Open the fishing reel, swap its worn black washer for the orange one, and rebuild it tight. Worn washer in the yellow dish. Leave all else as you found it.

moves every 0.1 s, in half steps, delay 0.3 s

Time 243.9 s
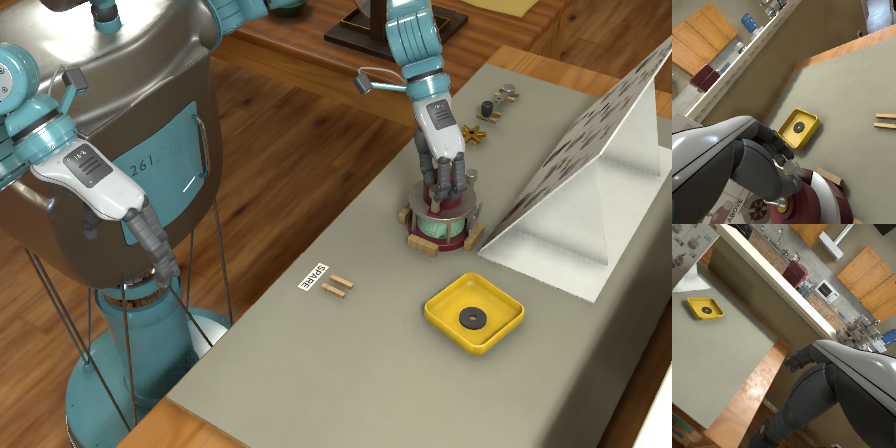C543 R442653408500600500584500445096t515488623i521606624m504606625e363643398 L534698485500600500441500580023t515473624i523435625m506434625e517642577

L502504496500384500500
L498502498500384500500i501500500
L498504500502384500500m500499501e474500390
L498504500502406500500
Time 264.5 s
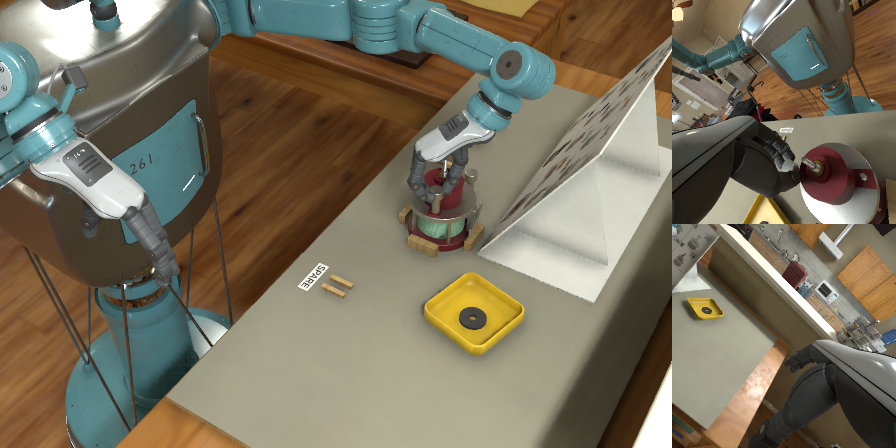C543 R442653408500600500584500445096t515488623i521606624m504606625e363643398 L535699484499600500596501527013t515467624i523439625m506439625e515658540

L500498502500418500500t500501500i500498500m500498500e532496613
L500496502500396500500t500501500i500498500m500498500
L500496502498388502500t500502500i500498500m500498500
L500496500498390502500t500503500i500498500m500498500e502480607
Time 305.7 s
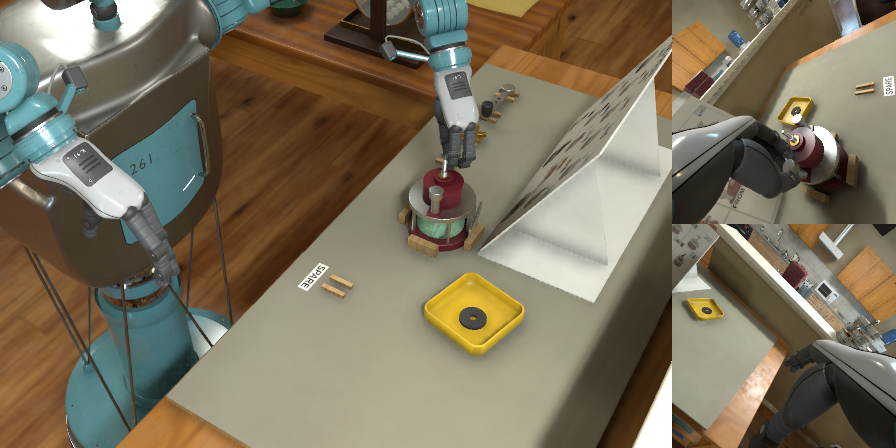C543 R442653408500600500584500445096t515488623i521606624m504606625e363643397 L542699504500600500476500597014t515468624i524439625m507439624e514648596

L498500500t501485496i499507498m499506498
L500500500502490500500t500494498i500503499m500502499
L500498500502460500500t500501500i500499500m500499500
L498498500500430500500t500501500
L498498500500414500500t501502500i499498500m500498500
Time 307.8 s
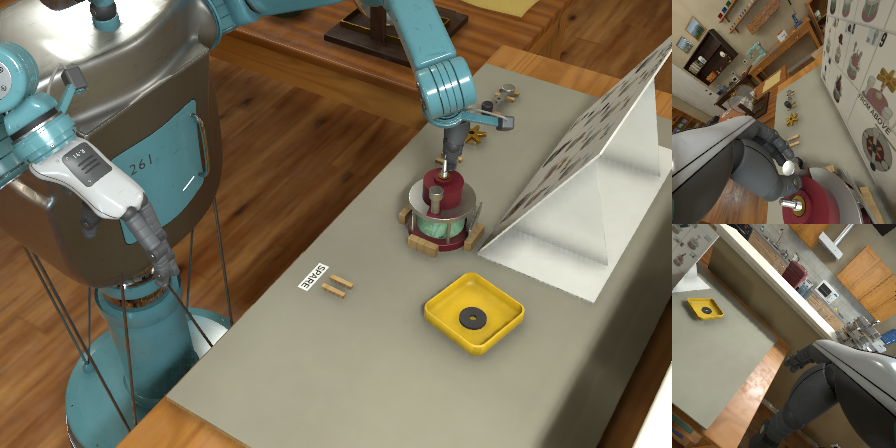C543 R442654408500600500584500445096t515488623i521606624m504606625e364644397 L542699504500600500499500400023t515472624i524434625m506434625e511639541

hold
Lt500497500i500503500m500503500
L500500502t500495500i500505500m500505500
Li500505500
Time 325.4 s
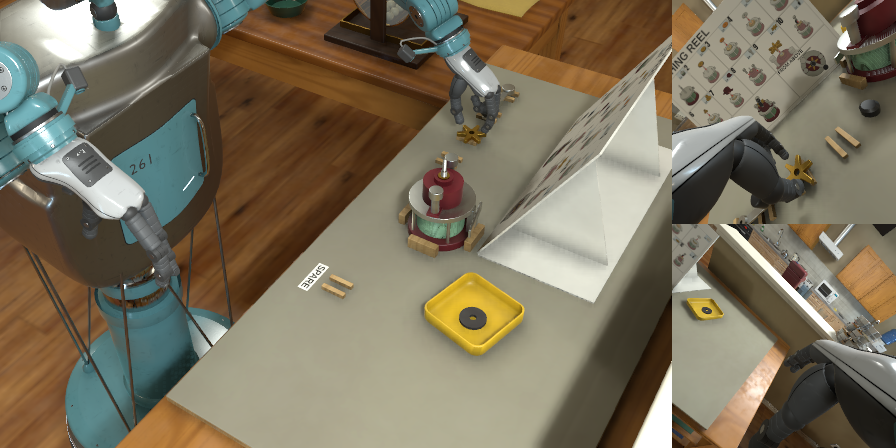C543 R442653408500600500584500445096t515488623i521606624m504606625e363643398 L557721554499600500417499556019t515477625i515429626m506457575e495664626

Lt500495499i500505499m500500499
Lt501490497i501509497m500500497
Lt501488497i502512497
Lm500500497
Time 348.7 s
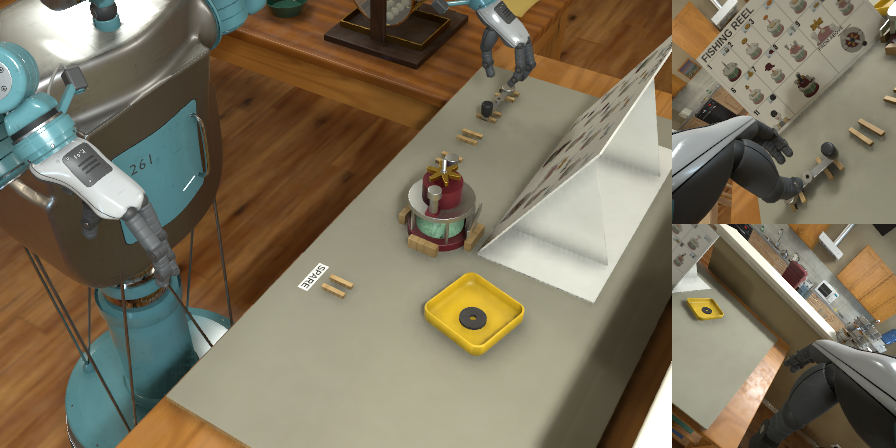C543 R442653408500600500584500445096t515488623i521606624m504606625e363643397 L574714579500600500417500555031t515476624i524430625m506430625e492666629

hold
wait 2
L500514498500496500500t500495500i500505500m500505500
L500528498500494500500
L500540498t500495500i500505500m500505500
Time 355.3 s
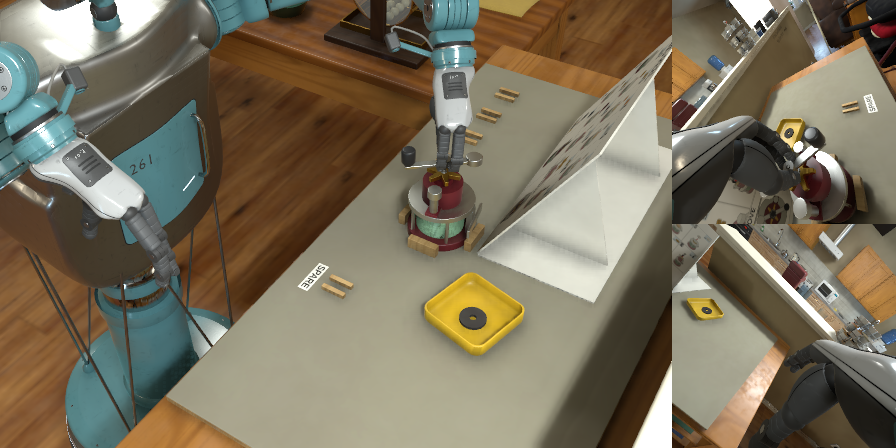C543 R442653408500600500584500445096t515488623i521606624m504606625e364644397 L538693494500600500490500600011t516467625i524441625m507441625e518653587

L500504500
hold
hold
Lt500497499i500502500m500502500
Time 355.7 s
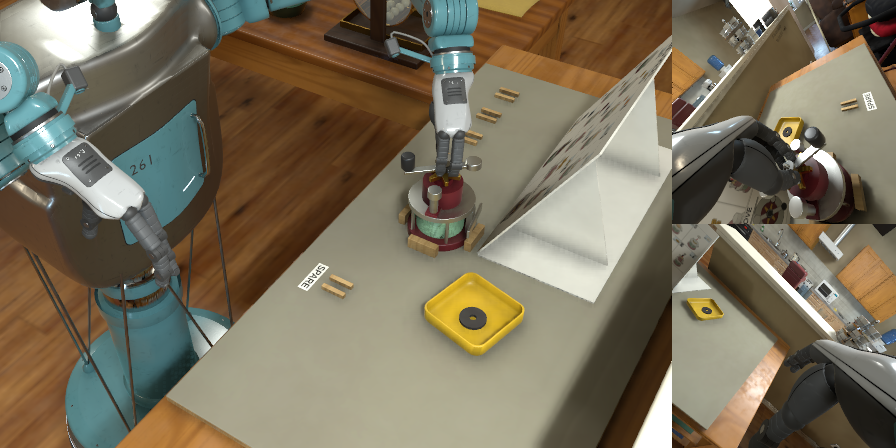C543 R442653408500600500584500445096t515488623i521606624m504606625e364643397 L538695494500600500490500600011t516467625i524441625m507441625e518653587

Lt500501500i500501500m500501500
Li500499500m500499500
L500498500t500502500i500498500m500498500
L500486500t500502500i500497500m500497500
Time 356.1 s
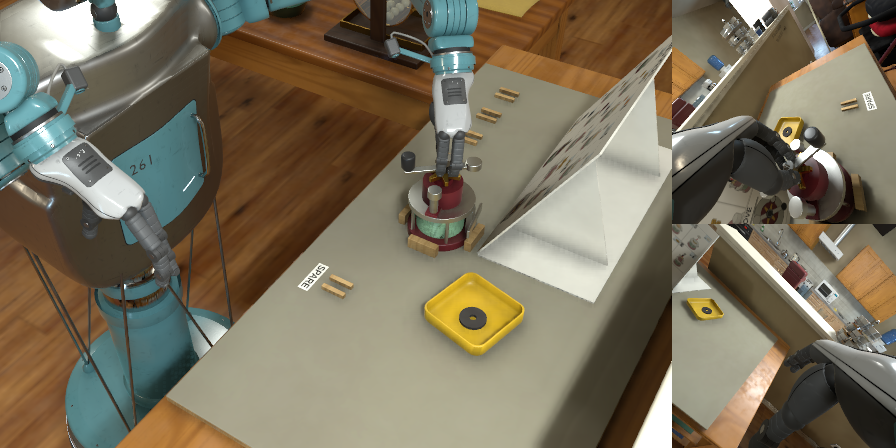C543 R442653408500600500584500445096t515488623i521606624m504606625e364643397 L538695494500600500490500600012t516467625i524440626m507440626e518653587

L500468500t500503500i500497500m500497500
L500452500t500508500i500492500m500492500
L499444504500498500500t500511500i500488500m500489500
L501458524502488500500t499509500
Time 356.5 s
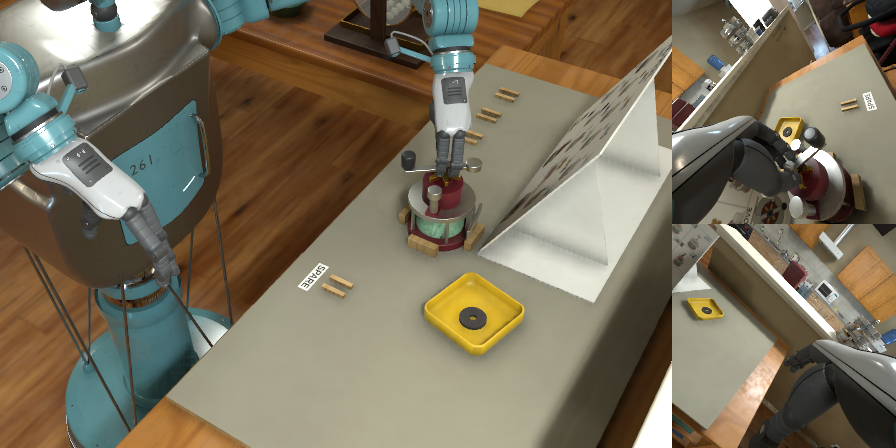C543 R442653408500600500584500445096t515488623i521606624m504606625e364643397 L538693494500600500490500600017t516469625i524438626m507438626e518652587

L503476551500476500500
L504492577500466500500
L504504593500458500500e467506584
L504528591500454500500e463514586
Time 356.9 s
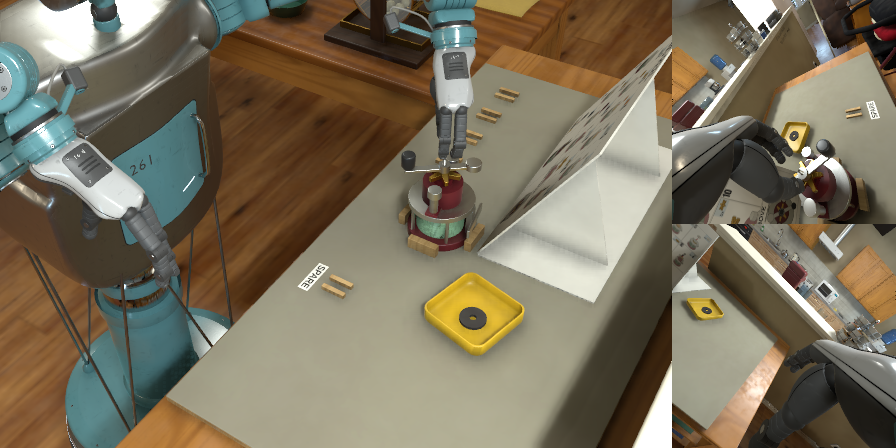C543 R442653408500600500584500445096t515488623i521606624m504606625e364643397 L538684498500600500484500599038t516480625i524427626m507427626e516650591

L504552581500452500500
L502576561502452500500
L501590538502454502500
L501598520500454502500
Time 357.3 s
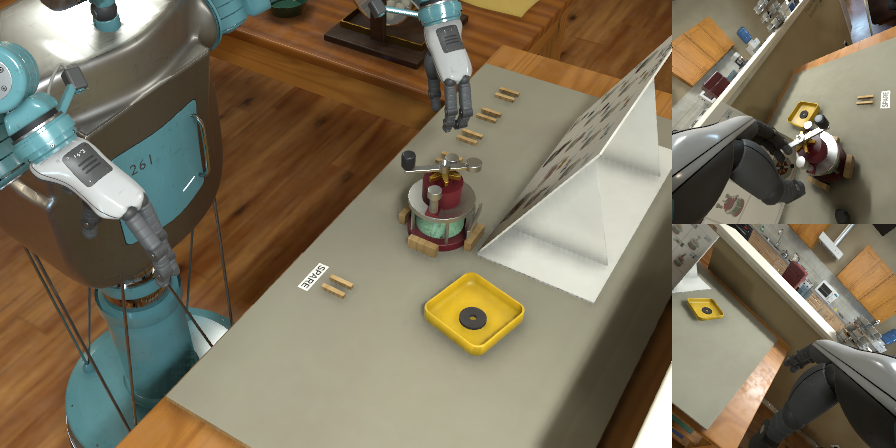C543 R441653408500600500584500445096t515488623i521606624m504606625e364643397 L539687516500600499455501589040t515481625i524426626m507426626e508653609

L501598508500454500500
L500582502500462500500
L498560500500472500500
L500532500500484500500
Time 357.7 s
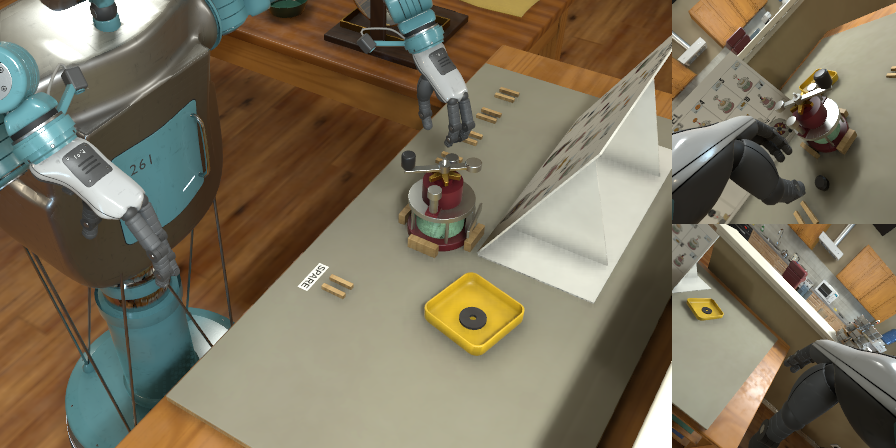C543 R442653408500600500584500445096t515488623i521606624m504606625e364643397 L539706524500600499427500569040t515481625i524426626m507426626e507659612

L500512500
hold
hold
hold
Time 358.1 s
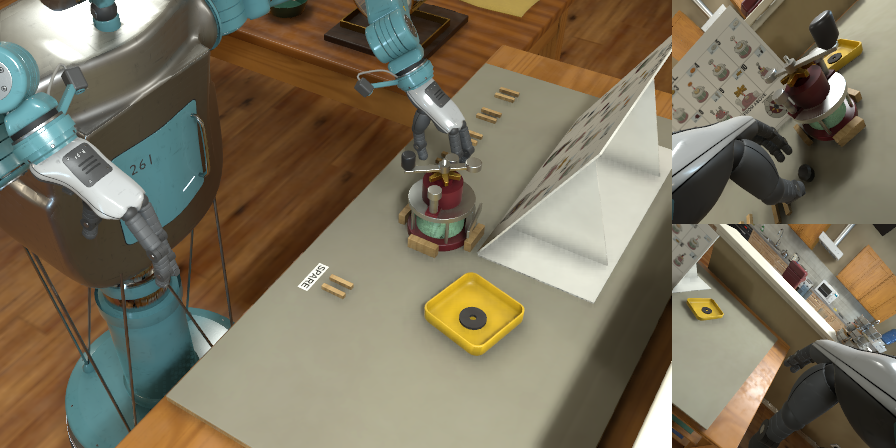C543 R442653408500600500584500445096t515488623i521606624m504606625e364643397 L539717524500600499416500555040t515481625i524426626m507426626e508661610

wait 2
L497512496
L493524491e508498487
L493534493
L499534496500500498500
L500528500
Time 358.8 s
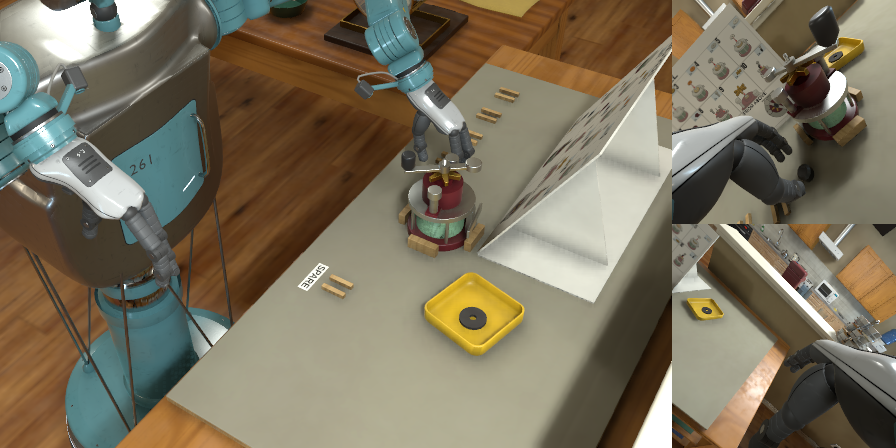C543 R442653408500600500584500445096t515488623i521606624m504606625e364644397 L539719523499600500416500555040t515481625i524426626m507426626e509661609

L500518502
L500508500
hold
hold
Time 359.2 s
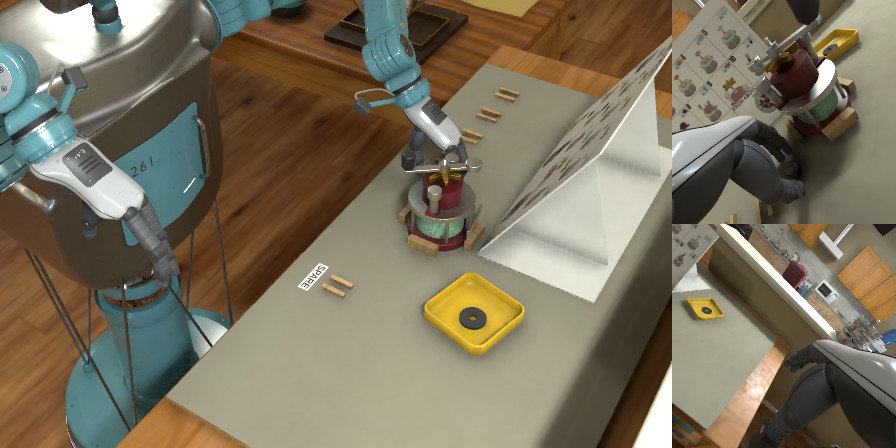C543 R442653408500600500584500445096t515488623i521606624m504606625e364644397 L538725523500600500416500555040t515481625i524426626m507426626e510663608

Lt500494500i499503500m500504500
Lt500492500i499506500m500506500
Lm500506500
L500500500t500493500i500506500m500506500
Lt500493500i500505500m500506500
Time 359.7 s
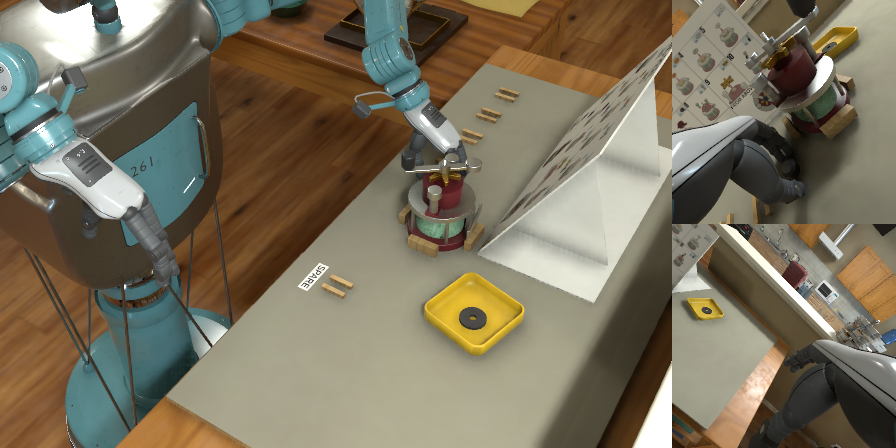C543 R442653408500600500584500445096t515488623i521606624m504606625e364644397 L538725523500600500416500555036t515479625i524427626m507428626e510663608

Lt500494500i500506500m500506500
Lt500493499i500506500m500506500
Lt500498499i500506500m500501499
Lt500493498i500502499m499503498
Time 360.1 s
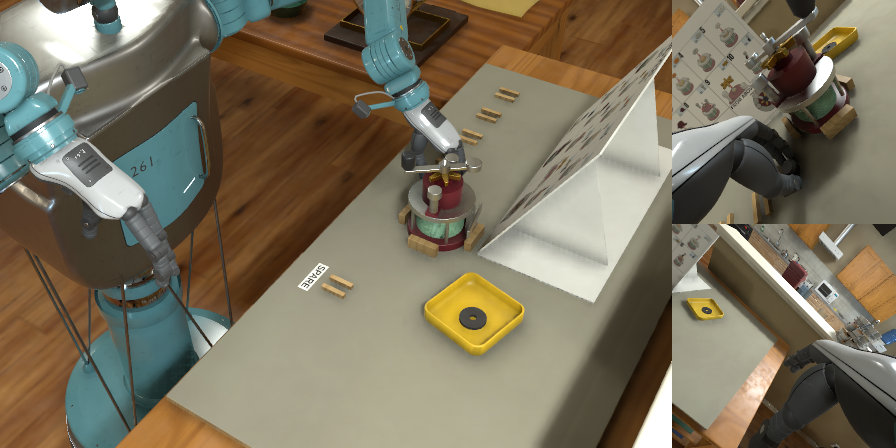C543 R442653408500600500584500445096t515488623i521606624m504606625e364644397 L538725523500600500416500555022t515472625i523434626m507435626e510663608

Lt501487496i499503498m499505497
Lt501484496i499504498m499507498
Lt501487497i499504499m500506498
L500498500
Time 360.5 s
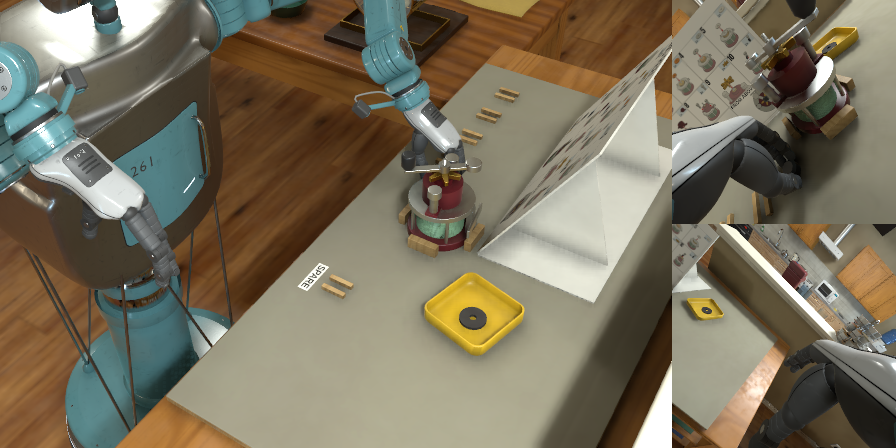C543 R442653408500600500584500445096t515488623i521606624m504606625e364644397 L538725523500600500416500555019t515471625i524437626m506437626e510663608

L500486500i499505499
L500472500m500507497
L500452500i499506498
L500436500500498500500t501487496
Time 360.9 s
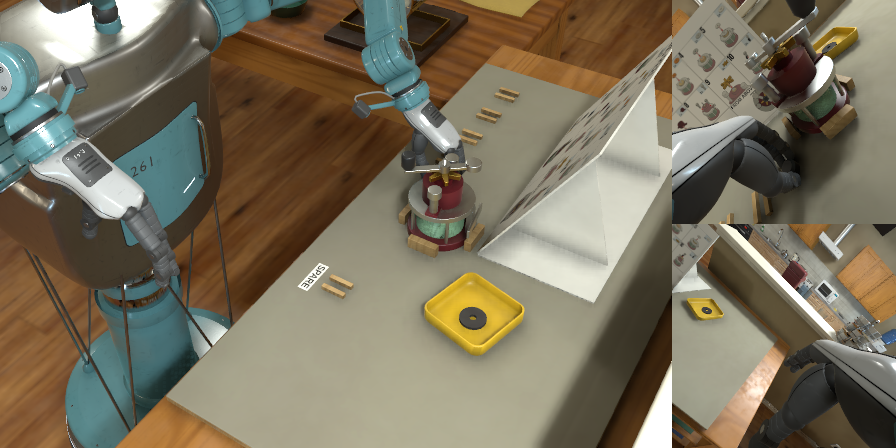C543 R442653408500600500584500445096t515488623i521606624m504606625e364644397 L538725523500600500416500555018t515469625i524437626m506436626e510663608

L500426498500488500500
L501424496500474500500
L499428494502450502500t501486496m500508497e518456458
L499434492502428502500t501485495i499506498
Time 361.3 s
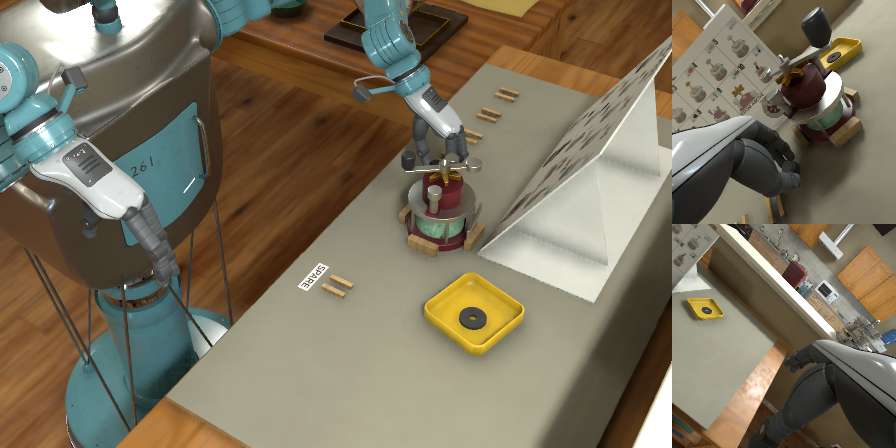C543 R442653408500600500584500445096t515488623i521606624m504606625e364644397 L538714523500600500416501554018t515469625i523437625m506437626e509659609

L500436488500418500500
L502442486500416498500m499508497
L501442480502416500500t501485496e515442399
L500444472502416500500e499418395
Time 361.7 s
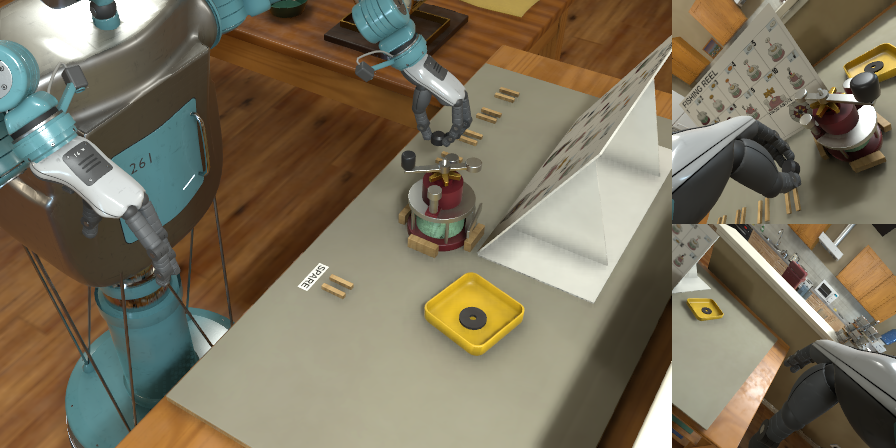C543 R441653408500600500584500445096t515488623i521606624m504606625e363643398 L538699521499600500401500516017t515469625i524437625m507437626e514650597

L499452462502416500500e484410387
L498464451502416498500e469412379
L499482443502418498500e461430368
L500492437500418498500e461462368
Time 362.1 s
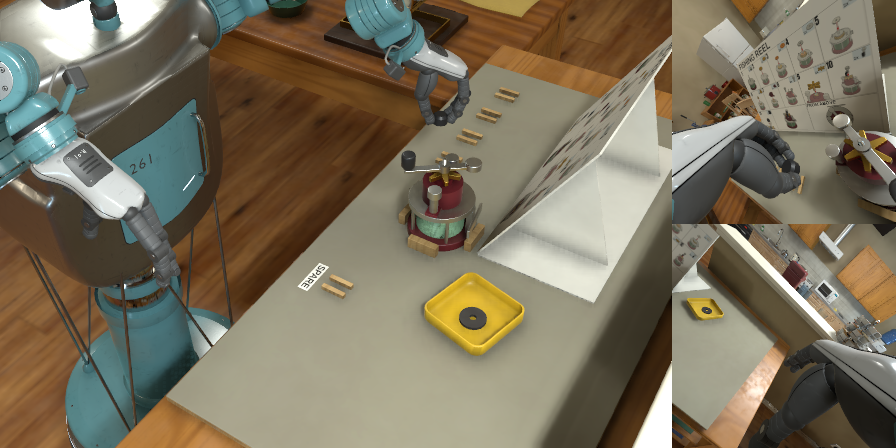C543 R442653408500600500584500445096t515488623i521606624m504606625e364643397 L538687517499600500410499456017t515469625i524437625m506437626e515635576

L500498436500416500500e463492368
L500502437500418500500e466518377
L501512448500426498500e471536393
L501520462500436498500e469536413
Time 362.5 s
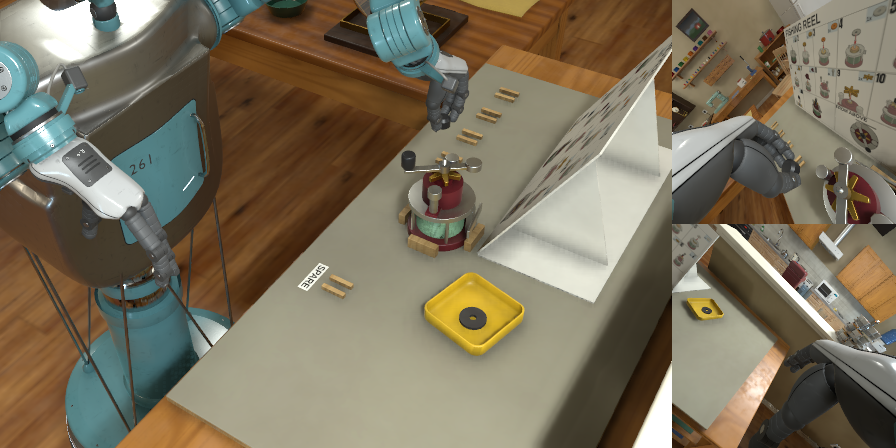C543 R442653408500600500584500445096t515488623i521606624m504606625e364643397 L538683504500600500452500413017t515469625i524437625m506437626e507626548

L501514478498462500500e477520447
hold
hold
hold
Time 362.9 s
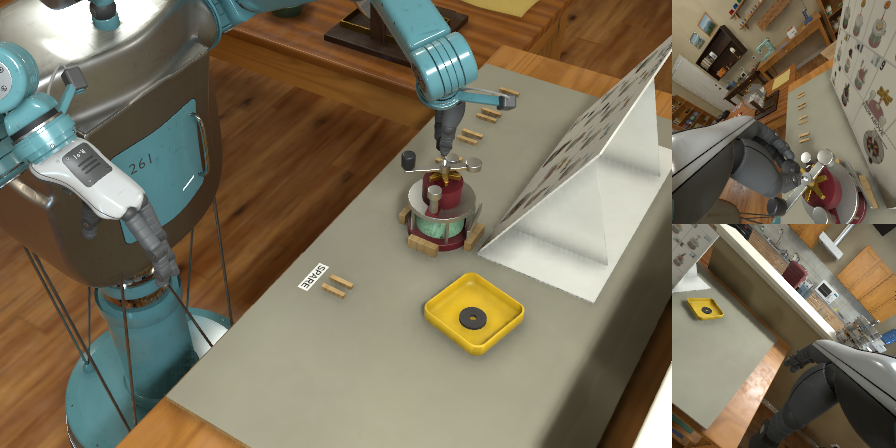C543 R442653408500600500584500445096t515488623i521606624m504606625e364643397 L538686495500600501501501400017t515469625i524437625m506437626e501633529

L500500500500500500500
hold
hold
L500502500
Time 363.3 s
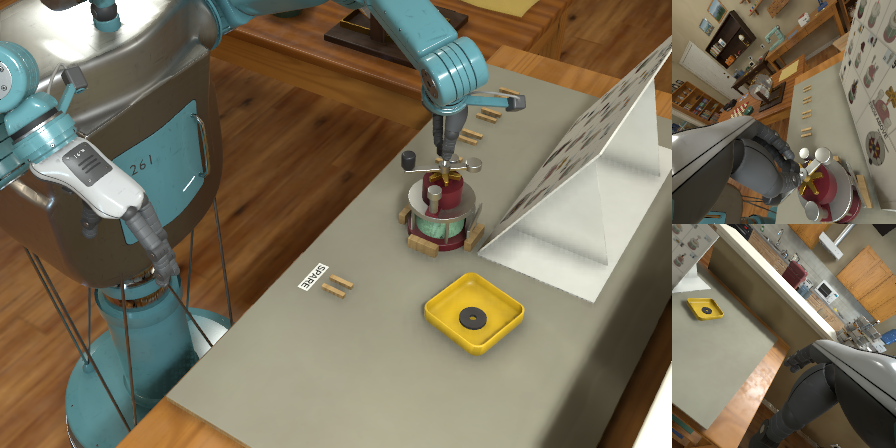C543 R442653408500600500584500445096t515488623i521606624m504606625e364643397 L538686494500600500503500400017t515469625i524437625m506437626e501633529

L502508498
L502512498
L500512498
L500510500
L500510500
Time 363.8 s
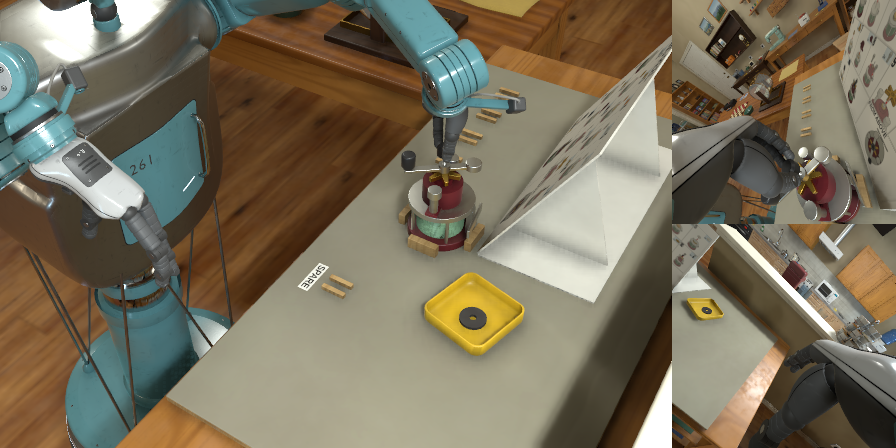C543 R442653408500600500584500445096t515488623i521606624m504606625e364643397 L538688494500600500503500400017t515469625i524437625m506437626e501634529

L500512500
L500512500
L500510500
hold
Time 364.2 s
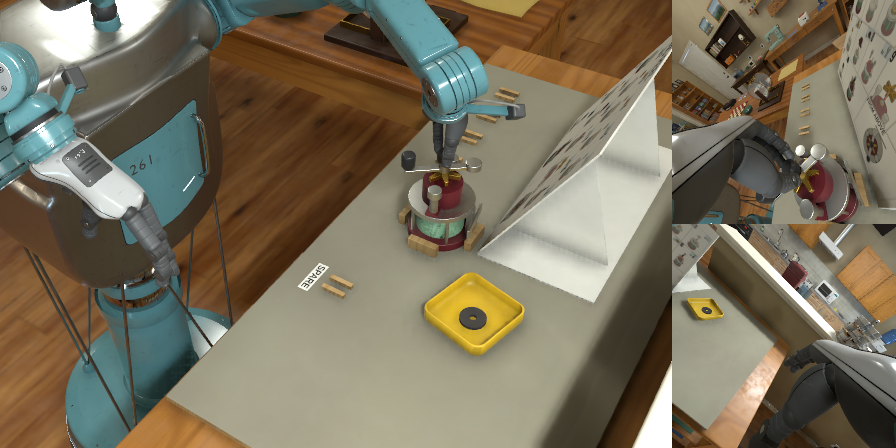C543 R442653408500600500584500445096t515488623i521606624m504606625e364643397 L538690494500600500503500400017t515469625i524437625m506437626e502634529

L500504500
L500500500
hold
hold
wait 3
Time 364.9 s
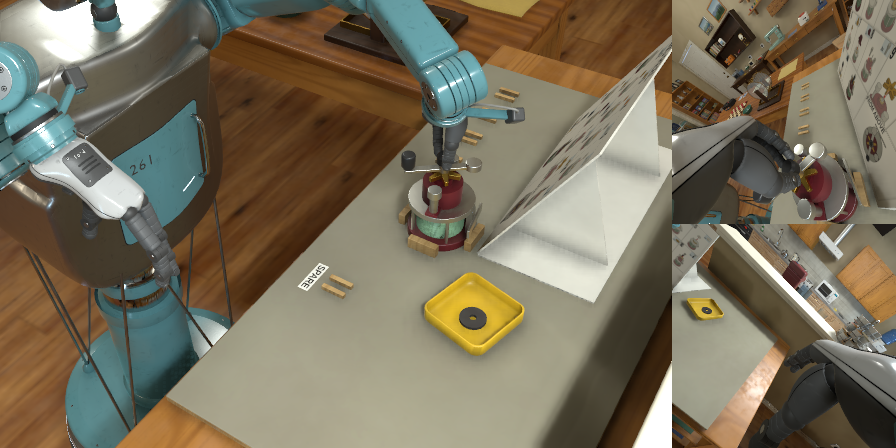C543 R442653408500600500584500445096t515488623i521606624m504606625e364643397 L538691494500600500503500400017t515469625i523437625m506437625e502635529

L500502500500512500500t500483495i499508498m500509497
L500502500500528498500t500479493i499510497m500511496
L500502502500562500500e509470538
L500502502500592500500t501479493
L498502502500608500500e522466579
L498502502500612500500
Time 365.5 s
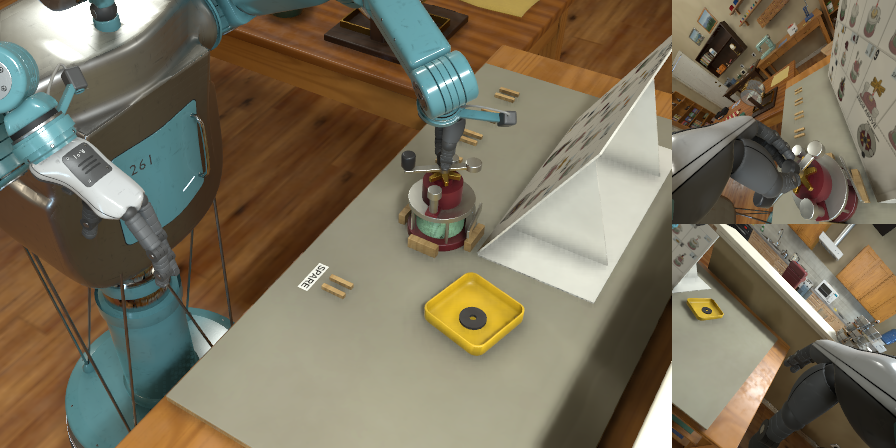C543 R441653408500600500584500445096t515488623i521606624m504606625e364644397 L538691494500600500480500402017t515469625i524438625m507437625e502631533

L500502502500612500500
L499502504500612500500
L499502504500612502500e520498609
L499502504500612502500
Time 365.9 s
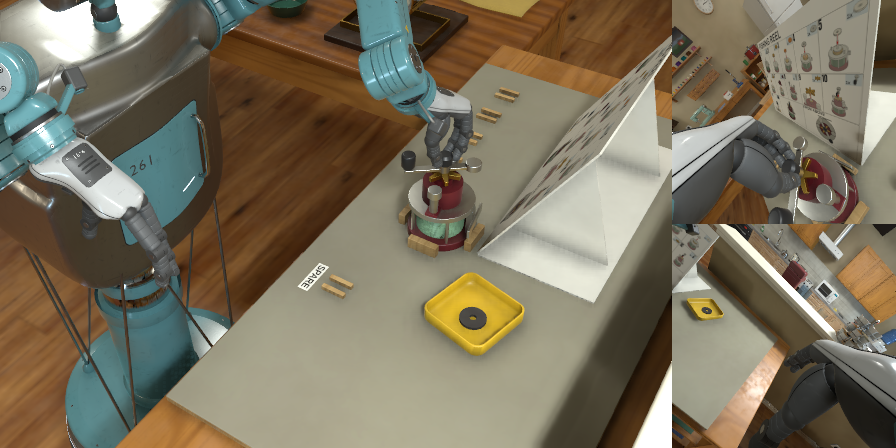C543 R442653408500600500584500445096t515488623i521606624m504606625e364644397 L538691494501600500415501447017t515469625i524438625m507437625e506625550

L499502504500612502500
L499502504500612502500e517540603
L501504504500608500500
L501504506500602500500
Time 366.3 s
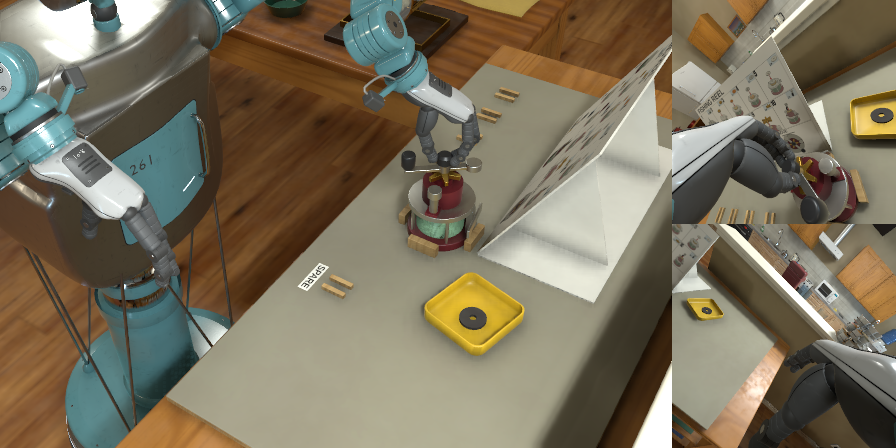C543 R442653408500600500584500445096t515488623i521606624m504606625e364643397 L538691494500600500403500526017t515469625i524438625m507437626e511627573

L501502504500596502500
L503504504500592502500
L503504504500590502500
L503504504500590502500
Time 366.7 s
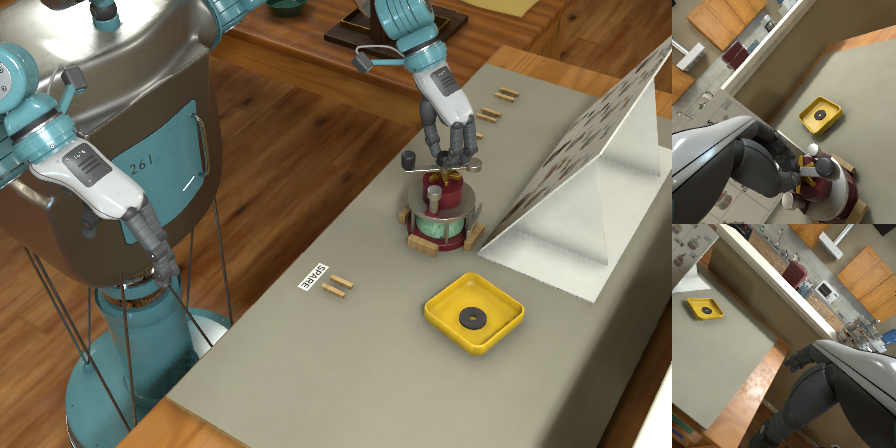C543 R442653408500600500584500445096t515488623i521606624m504606625e363643397 L538691494501600501447500585017t515468625i524437625m507437626e513637587

L504504502500592502500
L506504503502600502500
L506504503502608502500e517528414
L504504502500612502500
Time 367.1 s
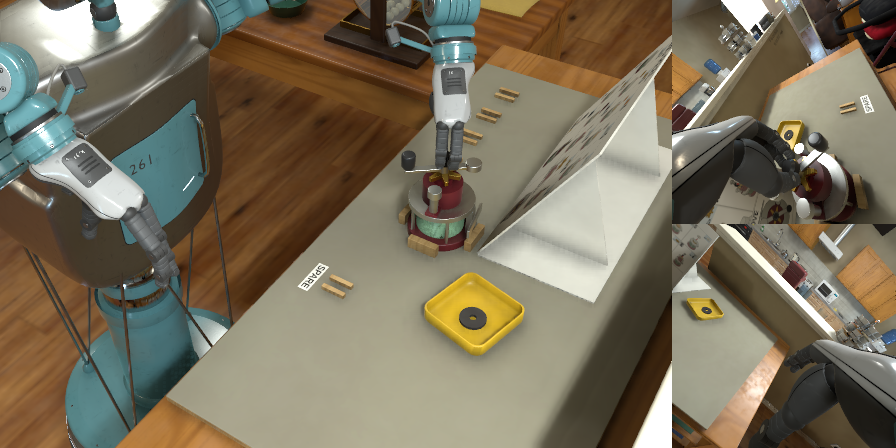C543 R441653408500600500584500445096t515488623i521606624m504606625e363643397 L538691494501600500511500599017t515468625i524437625m507437626e517647585

L504504501500612500500
L504504501502612500500e487504355
L504504501504610501500
L502502500502576500500
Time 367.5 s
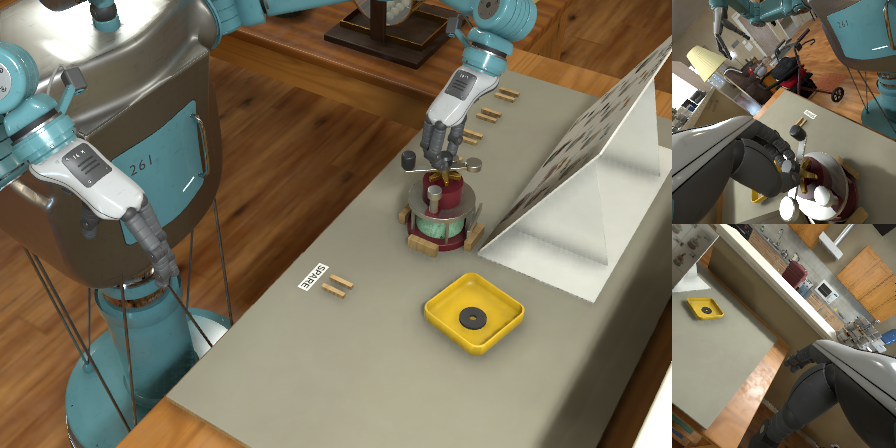C543 R441653408500600500584500445096t515488623i521606624m504606625e364643397 L538691494501600499579500562017t515468625i524437625m507436626e520652564

L502502500502532500500i497511496
L502502502
hold
L502502500502500500500
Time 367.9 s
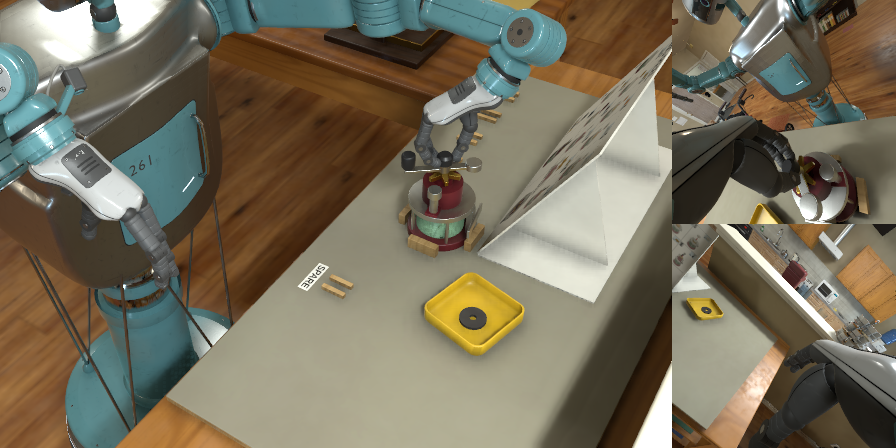C543 R442653408500600500584500445096t515488623i521606624m504606625e364643397 L538691494500600499599500512017t515468625i524437625m507436626e515652542

hold
hold
L502502500500496500500t501483495i499509497m500510496e501492504
L500502500500488500500t500493498i499504499m500504498
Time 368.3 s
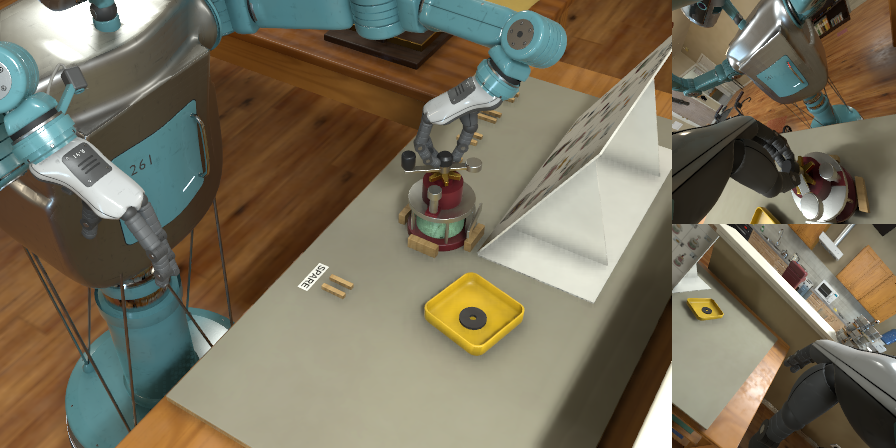C543 R441653408500600500584500445096t515488623i521606624m504606625e364643397 L538691494500600500599500511017t515468625i523437625m507436626e515652541

L500502500500450500500t500501500i500499500m500499500
L502502500500410500500
L502502502500388500500t500501500i500498500m500498500e522488644
L500500502500384502500t500502500i499498500m500498500
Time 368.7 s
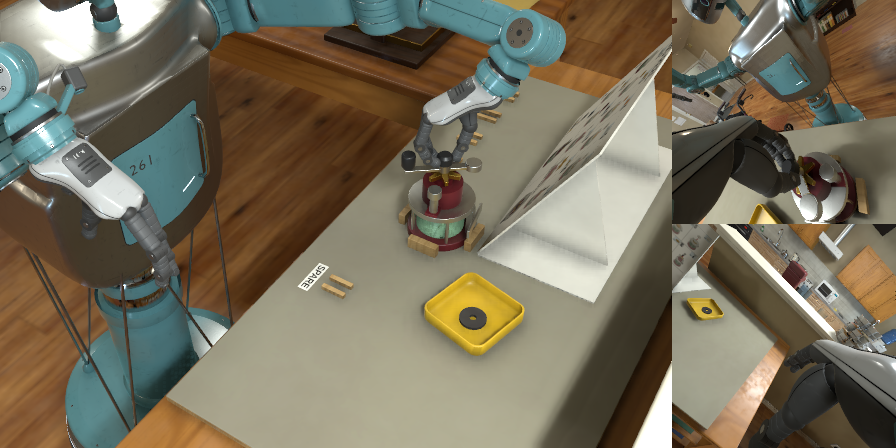C543 R441653408500600500584500445096t515488623i521606624m504606625e364644397 L538691494500600500597500526019t515470625i524437625m507436626e517651548

L500498502498384502500t500505500i499496500m500497500
Re498500500 L500498500498384502500i500495500m500497500e482470605
L498498500496392501500e476456578
L498498500496402501500i501499500m500500499e471444553
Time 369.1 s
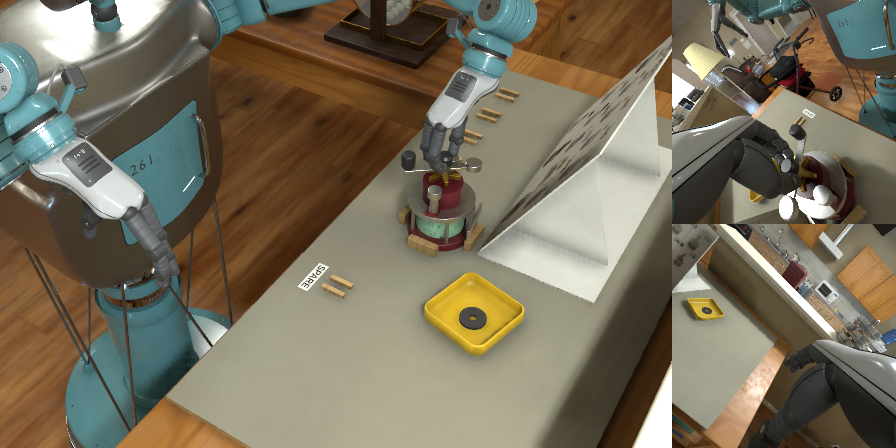C543 R442653408500600500584500445096t515488623i521606624m504606625e364644397 L538691495501600501547498588024t515472625i523433625m507433626e519648575

L500500500498408502500i500502500
L500500500498412500500
L498500500500414500500e479450489
L498500500500412500500e493474477
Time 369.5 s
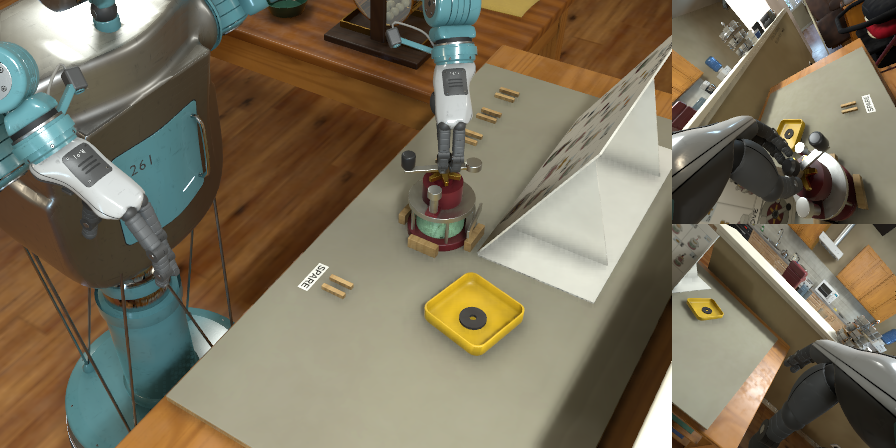C543 R442653408500600500584500445096t515488623i521606624m504606625e364644397 L538691495500600500476500597029t515475625i524430625m507431625e513637587

L500500498500408500500e501484462
L502500498498400500500
L500500498498392500500
L500500498500386500500e481462397
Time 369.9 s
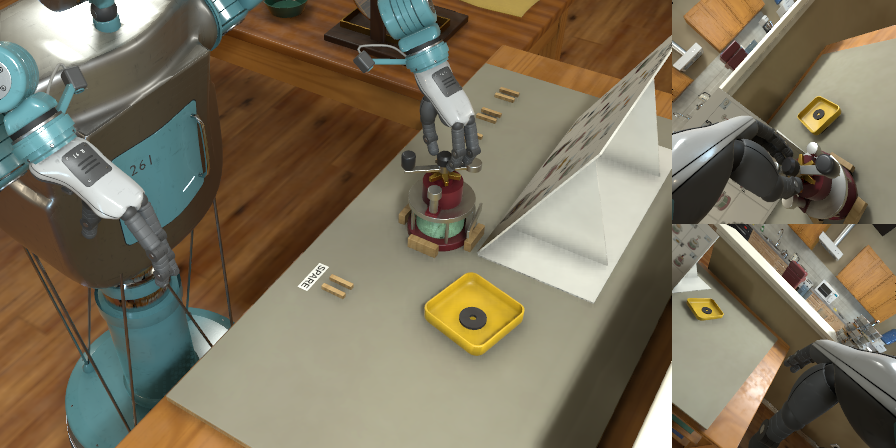C543 R442653408500600500584500445096t515488623i521606624m504606625e364643397 L538691495500600500423499563029t515475625i523431625m507431625e511630582

L500500498502384500500
L500498498502384500500
L498500500502384500500e480504392
L498500500502384500500
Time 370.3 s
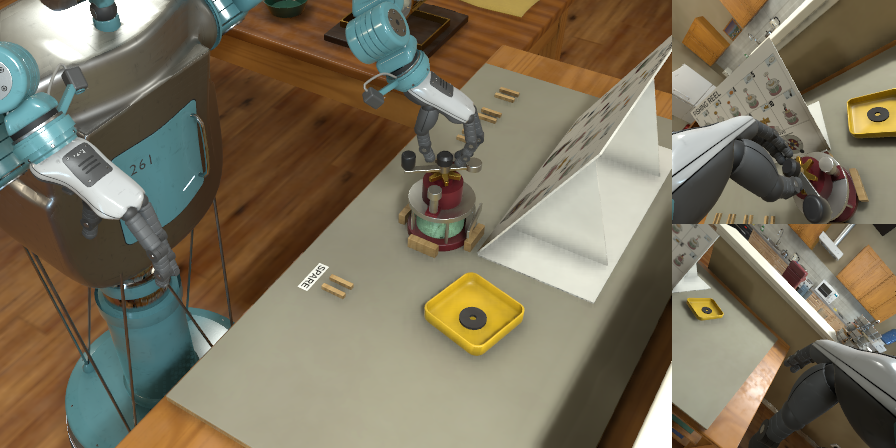C543 R442653408500600500584500445096t515488623i521606624m504606625e364644397 L538691494500600499401500488029t515475625i523431625m507431625e508624563

L498500498500386500500
L500502498500386500500e489544416
L500502500502386500500
L498500500502408500500
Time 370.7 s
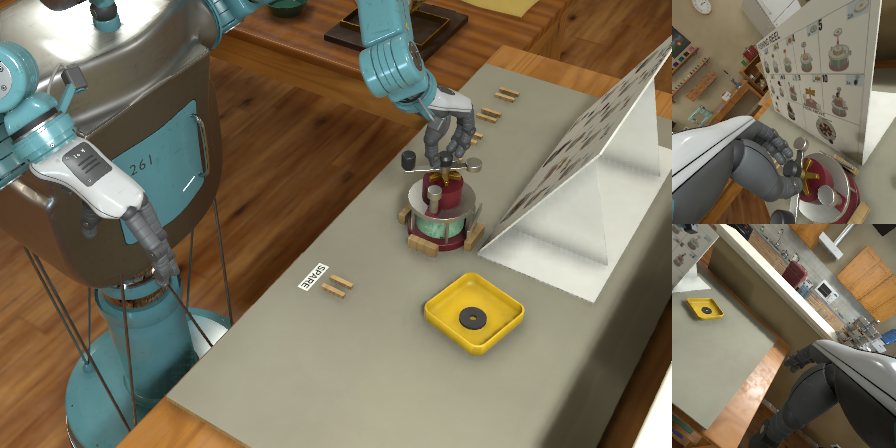C543 R441653408500600500584500445096t515488623i521606624m504606625e364643397 L538691494500600500443500418029t515475625i523431625m507431625e505627542

L500502500500452500500
L500500500
hold
hold
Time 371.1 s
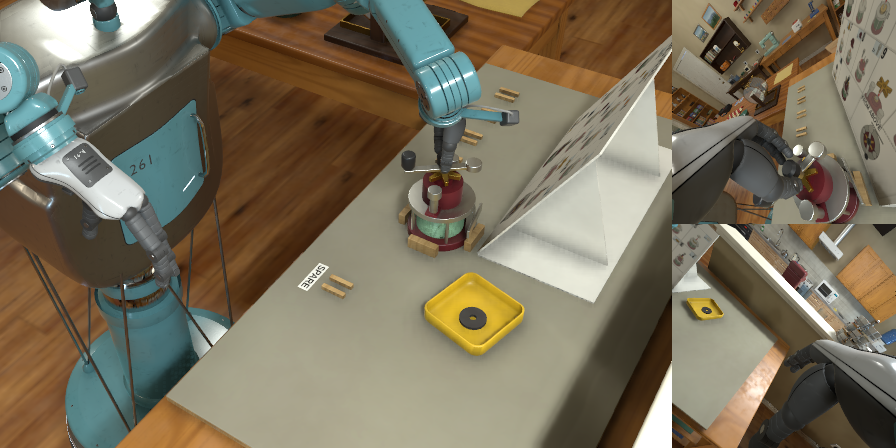C543 R442653408500600500584500445096t515488623i521606624m504606625e364643397 L538691494500600500503500400029t515475625i523431625m507431625e504637531

hold
hold
hold
Lt500494500i500505500m500505500
hold
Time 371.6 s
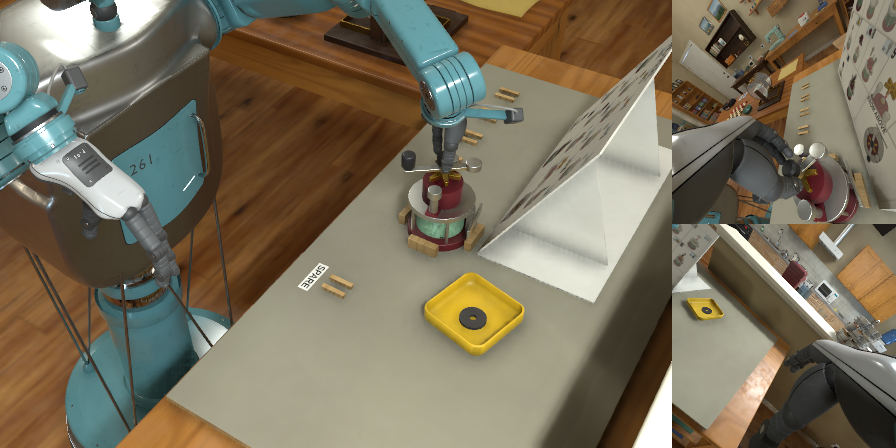C543 R442653408500600500584500445096t515488623i521606624m504606625e364643397 L538691494500600500503500400029t515475625i523431625m507431625e504636531

Lt500494500i500505500m500505500
L502500500500502500500t500500499i500505500m500505500
L502500500500506500500i500505500m500505500
L500502500500516500500t501492498i500502499m500502499e495484505
L500502500500552500500t502484496i499504498m499503498
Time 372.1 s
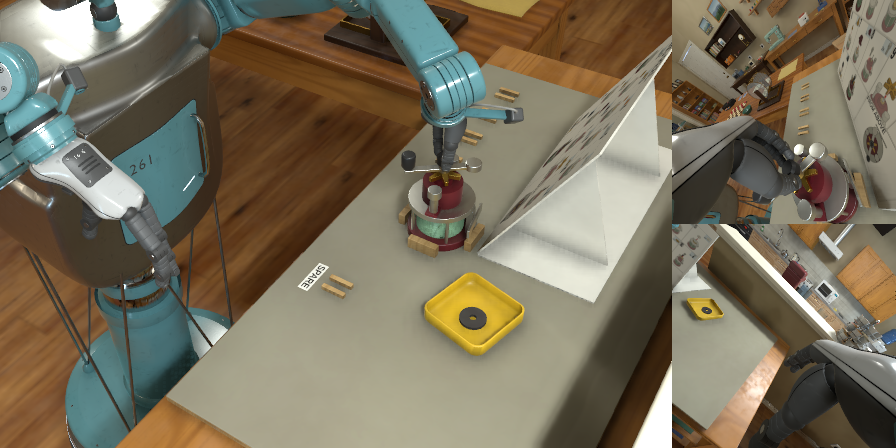C543 R442653408500600500584500445096t515488623i521606624m504606625e364643397 L538691494500600500502500400020t515472625i524437626m507436625e504636531

L500502500500590500500t502477493i499506497m499506496
L500500502500610500500t502478493i499508497m499508496
L500500502500614500500e508454582
L502500502500614500500t501480494m500508497
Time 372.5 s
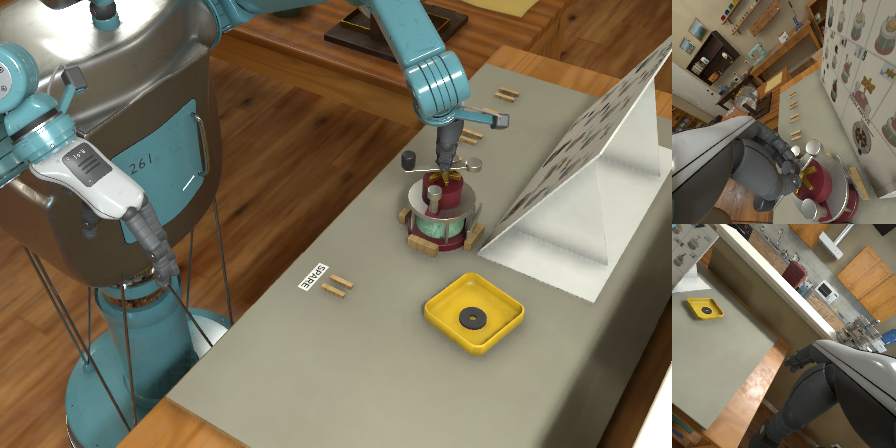C543 R441653408500600500584500445096t515488623i521606624m504606625e363643397 L538691494500600500466500406017t515470624i524438625m506437625e504630536

L502500502500614500500e515478599
L502500502500614500500
L500502502500614500500e529524615
L502500502500614502500
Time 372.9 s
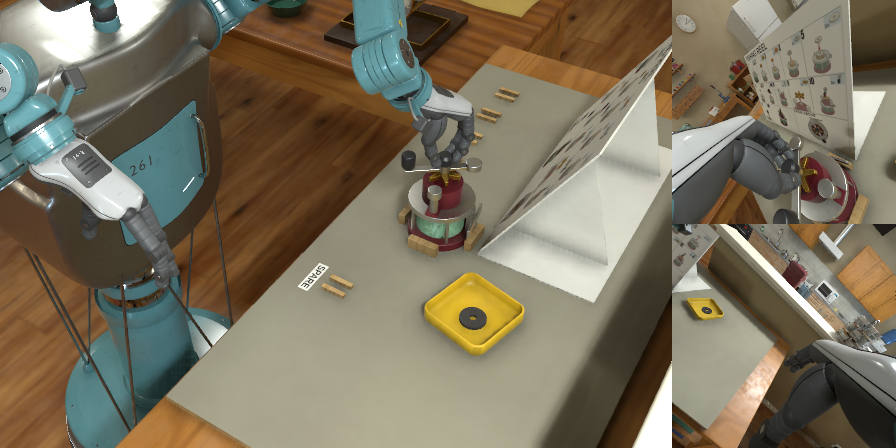C543 R441653408500600500584500445096t515488623i521606624m504606625e364643397 L538691494500600500408500462017t516470624i524438625m506438624e506623554

L502500502500612502500
L502500502498608500500
L502502502498602500500e511548570
L504502502498596500500
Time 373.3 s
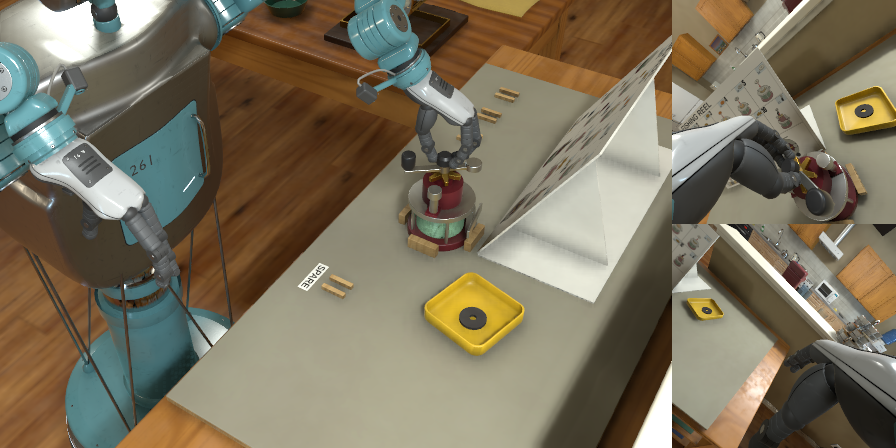C543 R442653408500600500584500445096t515488623i521606624m504606625e364644397 L538691494500600501409499542017t516469624i524437625m506437625e511630577

L504500501500592500500
L504500501500592502500t499481494i498510497e523570507
L504500501500594502500
L504502502500594502500
